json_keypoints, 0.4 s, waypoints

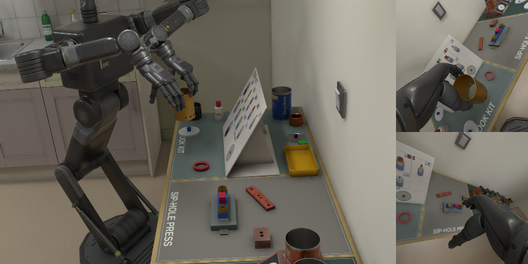R 537 -285 334, 0 1 -100, 100 0 0, 96, tips 15 -12 123, 21 106 124, 4 106 125, -13 107 122, -28 104 102. L 428 -40 267, 0 0 -100, -100 1 0, 72, tips 15 -4 125, 24 -91 125, 6 -91 125, -10 -42 56, -22 -41 51. Base. Camera 1418 -1454 925, -50 75 -43, 85 52 -8
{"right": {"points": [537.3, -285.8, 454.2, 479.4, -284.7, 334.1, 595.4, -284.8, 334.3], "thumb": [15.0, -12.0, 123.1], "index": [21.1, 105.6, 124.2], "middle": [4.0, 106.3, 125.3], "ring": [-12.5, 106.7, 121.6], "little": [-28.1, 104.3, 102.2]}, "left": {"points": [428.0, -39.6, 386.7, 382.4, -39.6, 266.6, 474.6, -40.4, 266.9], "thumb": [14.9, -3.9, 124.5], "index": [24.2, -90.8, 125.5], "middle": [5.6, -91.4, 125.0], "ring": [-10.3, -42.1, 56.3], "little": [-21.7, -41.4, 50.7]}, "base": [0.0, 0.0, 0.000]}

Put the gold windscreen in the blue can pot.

{"right": {"points": [537.4, -285.7, 454.0, 479.5, -284.6, 333.9, 595.5, -284.7, 334.0]}, "left": {"points": [443.8, -6.0, 533.9, 405.3, -5.9, 413.9, 483.0, -6.5, 414.0], "thumb": [15.2, -17.4, 124.6], "index": [23.6, -83.0, 125.8], "middle": [5.7, -85.3, 124.5], "ring": [-10.0, -41.9, 56.4], "little": [-21.4, -41.4, 50.7]}, "base": [-0.2, 0.1, 0.000]}
